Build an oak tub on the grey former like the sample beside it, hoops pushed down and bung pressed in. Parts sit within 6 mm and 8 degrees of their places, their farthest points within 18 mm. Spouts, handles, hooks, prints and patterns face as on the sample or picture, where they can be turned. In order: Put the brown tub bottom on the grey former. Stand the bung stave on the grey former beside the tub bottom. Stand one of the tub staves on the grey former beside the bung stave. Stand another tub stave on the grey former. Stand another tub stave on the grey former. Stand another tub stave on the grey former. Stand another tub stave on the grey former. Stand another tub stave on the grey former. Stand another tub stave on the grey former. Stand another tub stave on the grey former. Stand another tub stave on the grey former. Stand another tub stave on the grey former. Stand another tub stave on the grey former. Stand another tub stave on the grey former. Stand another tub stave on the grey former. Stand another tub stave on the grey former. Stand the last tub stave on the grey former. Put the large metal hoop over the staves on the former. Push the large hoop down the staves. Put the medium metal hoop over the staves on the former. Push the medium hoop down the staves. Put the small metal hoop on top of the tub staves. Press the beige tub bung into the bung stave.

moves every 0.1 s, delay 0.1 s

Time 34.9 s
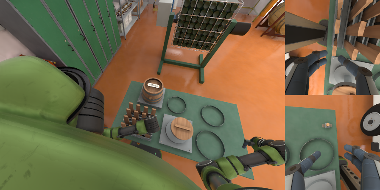C560 R674685247511594467475470408059t500461645i512537646m488537646e583650225 L514693285493598479526522594026t500522646i512479646m488479646e429651265

L496531496500501500500
L497524497
L498515498
hold
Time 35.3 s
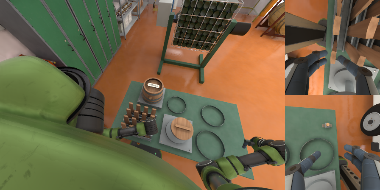C560 R674684247511594467475470408059t500461645i512537646m488537646e584650225 L513703284493597479527522594026t500522646i512479646m488479646e427650265

L499502499
hold
hold
Lt500495500i500504500m500504500
hold
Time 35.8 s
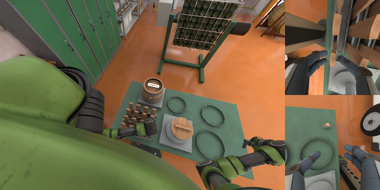C560 R674684247511594467475470408059t500461645i512537646m488537646e583650225 L513704284493597479527522594026t500522646i512479646m488479646e427650265

L499500500500499499500t500495500i500504500m500504500
Lt500495500i500504500m500504500
Lt500495500i500504500m500504500
Lt500495500i500504500m500504500
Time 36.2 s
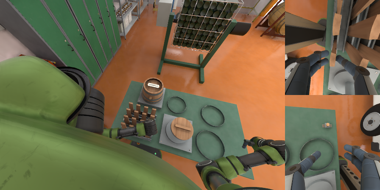C560 R674684247511594467475470408059t500461645i512537646m488537646e583650225 L513705284494597479526522594016t500516646i512484646m488484646e427650265

L500499499i500504500m500504500
L500497499t500499499i500501500m500501500
L502491500t500494497i500503498m500503498
L504484500t500489495i500507497m500507497
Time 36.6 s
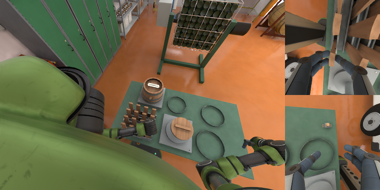C560 R674684247511594467475470408059t500461645i512537646m488537646e584650225 L513704284494598479526522594011t500514646i512486647m488486647e427650265

L508471501t500487494i500509496m500509496
L515462500
L531460492500501500500t500489495
L547467481m500509497
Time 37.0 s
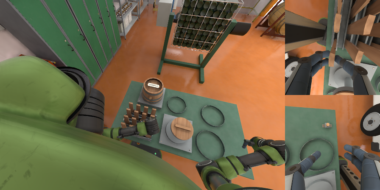C560 R674684247511594467475470408059t500461645i512537646m488537646e584650225 L517695284494598479526522594008t500512645i512487646m488486646e433652267

L560480470500502500500
L565492463
L567501460
L567506458500500499500
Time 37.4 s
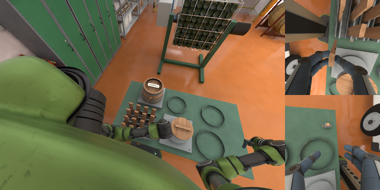C560 R674684247511594467475470408059t500461645i512537646m488537646e583650225 L533689277494598479528522594008t500512644i512487646m488486646e449655270

L567510459501500499500
L567512462501499499500
L566515470
L562518480
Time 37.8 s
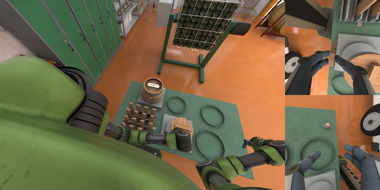C560 R673684247511594467475470408059t500461645i512537646m488537646e583650225 L559693262494598480528521594008t500512644i512487646m488486646e477654268

L549519496500499500500
L534517509
L518512516
L508507516
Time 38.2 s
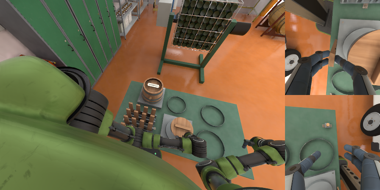C560 R673685247511594467475470408059t500461645i512537646m488537646e582650225 L574699261493598480527521594008t500512644i512487646m488486646e488650267

L502503511
hold
L499500501500500499500
hold
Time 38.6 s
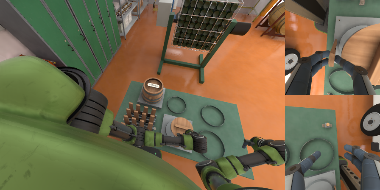C560 R673684247511594467475470408059t500461645i512537646m488537646e583650225 L576700264493598480527521594008t500512644i512487646m488486646e489650267

hold
hold
L499500505498500499500
L500502510497500499500
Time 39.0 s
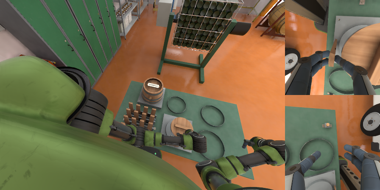C560 R673685247511594467475470408059t500461645i512537646m488537646e583650225 L576700264494598480527521594008t500512644i512487646m488486646e489650267

L501503512
L502503511499500499500
L501503507
L500503504
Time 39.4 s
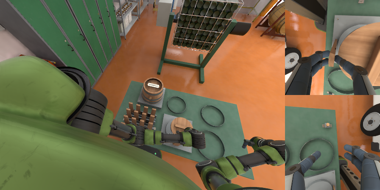C560 R673684247511594467475470408059t500461645i512537646m488537646e583650225 L577701268495597478527523594008t500512644i512487646m488486646e489650268

L499504503
L499504502499500500500t500490496i500509497m500510496
L499503502
hold
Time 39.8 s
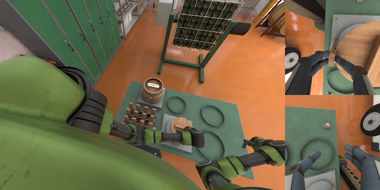C560 R673684247511594467475470408059t500461645i512537646m488537646e583650225 L577703269495597477527523593008t500512645i512487646m488486646e489650269

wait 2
Lt500492497i500507497m500507497
L499498499t500497499i500502499m500503499
Lt500501500i500499500m500499500
L499496500t500502500i500498500m500498500
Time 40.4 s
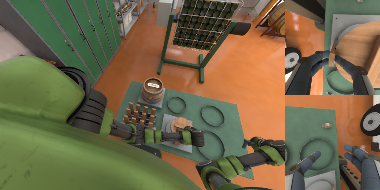C560 R673684247511594467475470408059t500461645i512537646m488537646e583650225 L577703269495597477527524593010t500513645i512486646m488486646e489650269

L498490500t500503500i500497500m500497500
L496482502t500504500i500496500m500496500
L485473509i500497500
L470468517m500499500
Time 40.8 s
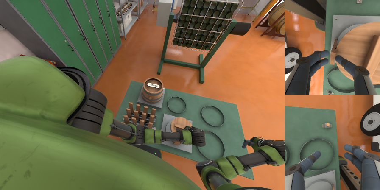C560 R673685247511594467475470408059t500461645i512537646m488537646e583650225 L576698270495597477527524593018t500517645i512482646m488482646e488650269

L450472526500501500500t500503500m500499500
L435481534i500499500
L425491538500502501500
L422497539t500502500
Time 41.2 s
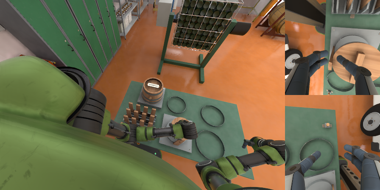C560 R673684247511594467475470408059t500461645i512537646m488537646e583650225 L561691279495597477528523593021t500520645i512481646m488481646e478653271

L421502538501501501500m500499500
L422505538
L424511537502499501500
L428517534502499501500
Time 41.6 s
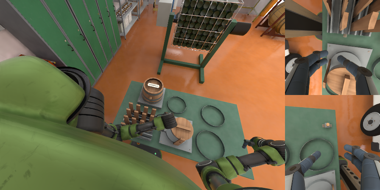C560 R674684247511594467475470408059t500461645i512537646m488537646e583650225 L536692292495597477529523593024t500521645i512481646m488480646e455656270

L443525526502498501500
L461529516
L479528507
L490522502
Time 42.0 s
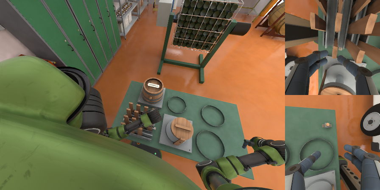C560 R674684247511594467475470408059t500461645i512537646m488537646e584650225 L519700300494597478527522594024t500521645i512481646m488480646e439653263

L497513499
hold
hold
hold
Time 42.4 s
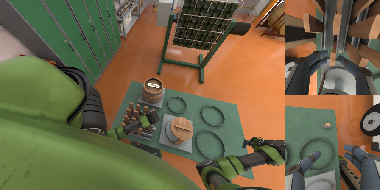C560 R674684247511594467475470408059t500461645i512537646m488537646e583650225 L517704300494598479527522594024t500521645i512481646m488480646e437653261

hold
L499500500t500496500i500504500m500504500
L499501500
Lt500496500m500504500
L499501500t500496500i500504500m500504500
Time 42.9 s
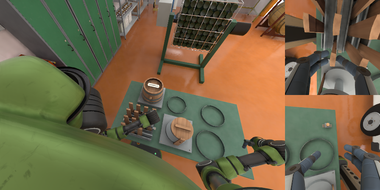C560 R674684247511594467475470408059t500461645i512537646m488537646e583650225 L517704300494598479527522594018t500518645i512484646m488483646e437653261

Lt500496500i500504500m500504500
L499499500t500496500i500504500m500504500
Lt500498500i500504500m500504500
L500497499t500496498i500502499m500502499
L502491500t500491496i500506497m500506497
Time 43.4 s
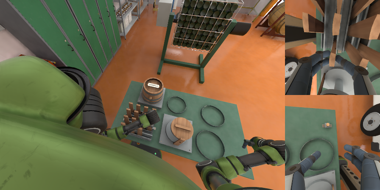C560 R674684247511594467475470408059t500461645i512537646m488537646e583650225 L517705300494598479527522594011t500515646i512487647m488487647e437653261

L505482500t500488494i500508496m500508496
L509469501t500489495
L516458498500501500500i500509497m500509497
L530458484500506500500
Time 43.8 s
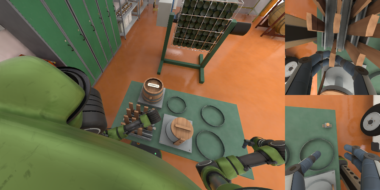C560 R674684247511594467475470408059t500461645i512537646m488537646e584650225 L520698300494598479527522594008t500513644i512488646m488487646e441654263

L543466467500511500500
L552481452500515500500
L555495443500517500500
L555506439500517499500
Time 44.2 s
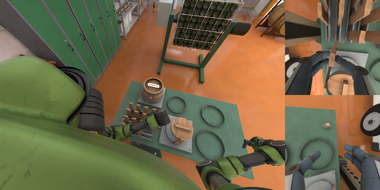C560 R674684247511594467475470408059t500461645i512537646m488537646e583650225 L531688292492598480536521591008t500513644i512488646m488487646e449655268

L555514438500517499500
L555520444500516499500
L554524454500514500500
L547524474500511500500
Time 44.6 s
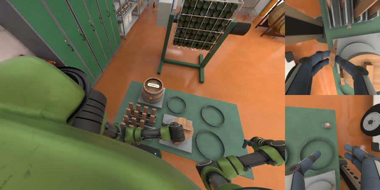C560 R674684247511594467475470408059t500461645i512537646m488537646e583650225 L550692273488598483552521583008t500513644i512488646m488487646e463655270

L538521494
L525515507499503499500
L514509512
L506504509
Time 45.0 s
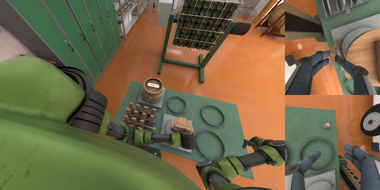C560 R673685247511594467475470408059t500461645i512537646m488537646e583650225 L564699268486598484560521577008t500513644i512488646m488487646e476654269

hold
hold
hold
hold
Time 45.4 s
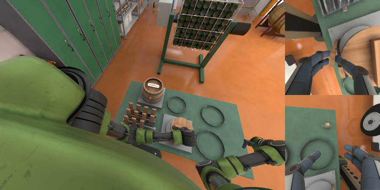C560 R673684247511594467475470408059t500461645i512537646m488537646e583650225 L566700270487598484560521577008t500513644i512488646m488487646e477654269

hold
L502501503499501501500
L505502506498501502500
L507503508
L507503508
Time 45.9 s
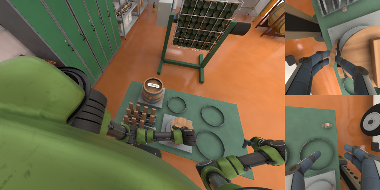C560 R673684247511594467475470408059t500461645i512537646m488537646e583650225 L567701271485597482561523576008t500513644i512488646m488487646e479653270

L505504505
L503504502
L501504501
L501504501499500500500
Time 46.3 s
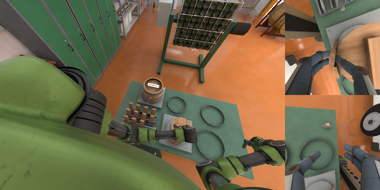C560 R673685247511594467475470408059t500461645i512537646m488537646e583650225 L569702273485597482561524576008t500513644i512488646m488487646e480653270

hold
hold
hold
Lt500491497i500510496m500509496
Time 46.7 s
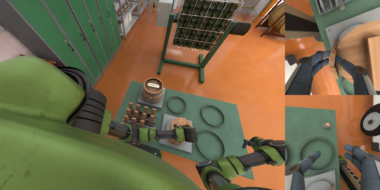C560 R673684247511594467475470408059t500461645i512537646m488537646e583650225 L569703273484597481561525576008t500513644i512488646m488487646e481653270

L498500500
hold
Lt500495498i500505498m500505498
Lt500499500i500499500m500500501
L499499499t500501500i500498500m500498500
L499498499t500503500i500497500m500497500
L499494499t500504500i500497500m500496500
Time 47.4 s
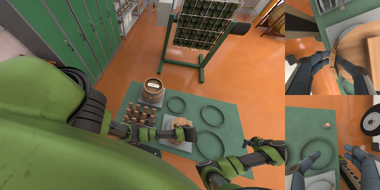C560 R673684247511594467475470408059t500461645i512537646m488537646e583650225 L569703273484597481561525576011t500514645i512486646m488486647e481653270

L499487500t500504500i500497500
L494478506500499500500i500496500m500497500
L484469516500497499500
L469469529500494499500m500498500
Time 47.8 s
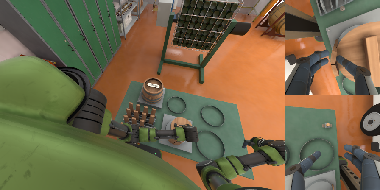C560 R673684247511594467475470408059t500461645i512537646m488537646e583650225 L569700274485597481560525576019t500518645i512483646m488483647e481653270

L455475541500491499500t500501500
L444485550501488500500t500502500
L438494555501487500500i500499500m500499500
L436500556501486501500
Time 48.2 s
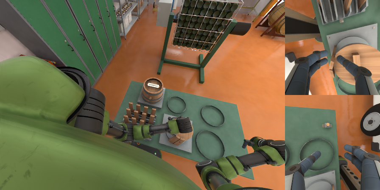C560 R673684247511594467475470408059t500461645i512537646m488537646e583650225 L557691285488597480554524581022t500520645i512481646m488481647e471655272

L436504556501485500500t500501501
L437509554502484501500
L438515552502484500500
L447522543502487501500
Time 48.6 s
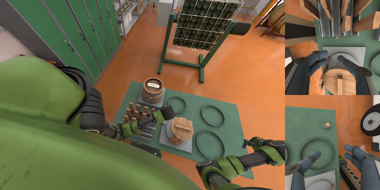C560 R674684247511594467475470408059t500461645i512537646m488537646e583650225 L537692304491597478539523589024t500521645i512480646m488480647e457656270

L461528530502490500500
L476529517
L488525506501497500500
L495517501
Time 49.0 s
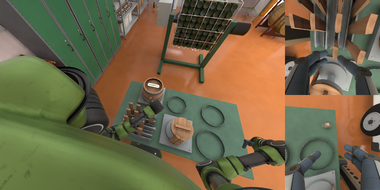C560 R674684247511594467475470408059t500461645i512537646m488537646e584650225 L523701316494598479527522594024t500521646i512480646m488480647e449655264

L498510499
hold
hold
hold
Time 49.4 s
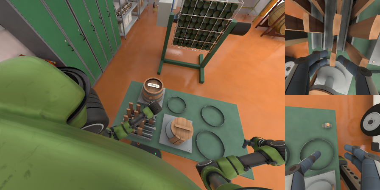C560 R674684247511594467475470408059t500461645i512537646m488537646e583650225 L522704316494598479527522594024t500521646i512480646m488480647e448655264

hold
Lt500494500i500504500m500505500
hold
L499500500499500500500t500494500i500504500m500505500
Lt500494500i500504500m500505500
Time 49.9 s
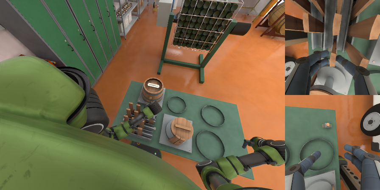C560 R674684247511594467475470408059t500461645i512537646m488537646e583650225 L522705316494598479527522594016t500517646i512483646m488484647e448655264

Li500504500m500505500
L499499499t500499500i500504501m500502500
L499498499t500498499i500501500
L500497499t500492497i500503498m500505498
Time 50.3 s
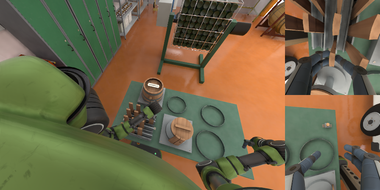C560 R674684247511594467475470408059t500461645i512537646m488537646e583650225 L522705316494597478527523594011t500514646i512486647m488486647e449655264

L502491500t500487495i500506497m500508497
L504483501t500486493i500509496m500511495
L508470501t500487494
L514460498i500510496m500512495
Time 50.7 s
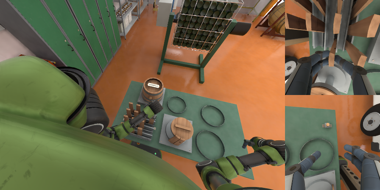C560 R674684247511594467475470408059t500461645i512537646m488537646e583650225 L523701316494597478527523594008t500512645i512486646m488487647e449655265

L524458482500499501500
L533463463499497501500
L539475446498496502500
L540487436498495502500
